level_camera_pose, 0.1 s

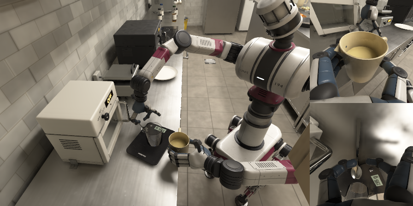R -112 684 696, -8 100 -4, 78 8 62, 19, tips 0 -19 129, 23 102 130, 0 18 131, -23 102 129. L 60 631 482, -68 24 70, 72 0 70, 76, tips 0 49 145, 23 -43 146, 0 -44 146, -23 -45 147. Camera 718, -4 63 78, 100 6 0
R472671424492600496578508562019t500500500i500500500m500500500r500500500 L515658370432524570572500570076t500500500i500500500m500500500r500500500

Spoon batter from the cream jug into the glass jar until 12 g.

R471673423493600495577508563020 L515658370432524570572500570061t500471496i500516498m500516498r500516499
